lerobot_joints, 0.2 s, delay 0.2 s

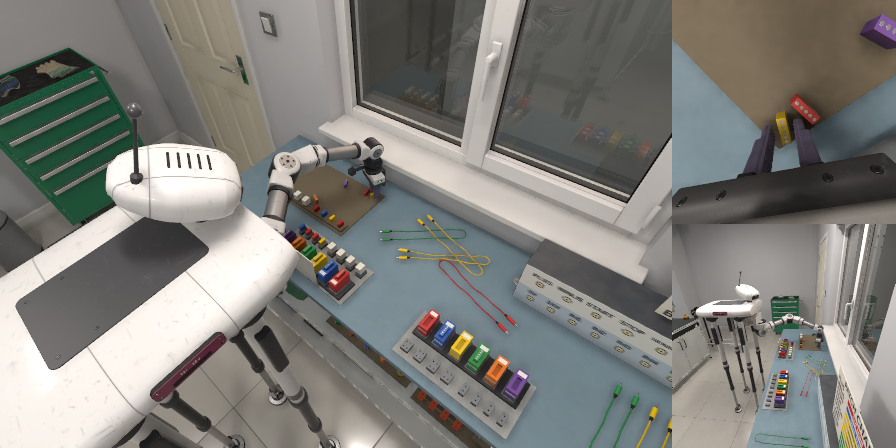R joints -43 101 115 67 69 72 -172, 864 145 33, 1 0 -100, 43 90 0, 26. Torso joints 591. Base. Camera 6 -587 1127, 43 51 -75, 67 -73 -10
{"j1.pos": -43.1, "j2.pos": 101.0, "j3.pos": 115.1, "j4.pos": 66.7, "j5.pos": 69.2, "j6.pos": 71.6, "j7.pos": -172.3, "grip.pos": 23, "t1.pos": 591.2, "forward.pos": 0.0, "left.pos": 0.0, "turn_left.pos": 0.0}

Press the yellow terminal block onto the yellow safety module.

{"j1.pos": -43.0, "j2.pos": 100.8, "j3.pos": 115.2, "j4.pos": 66.6, "j5.pos": 69.3, "j6.pos": 71.5, "j7.pos": -172.3, "grip.pos": 0, "t1.pos": 591.2, "forward.pos": 0.0, "left.pos": 0.1, "turn_left.pos": 0.0}
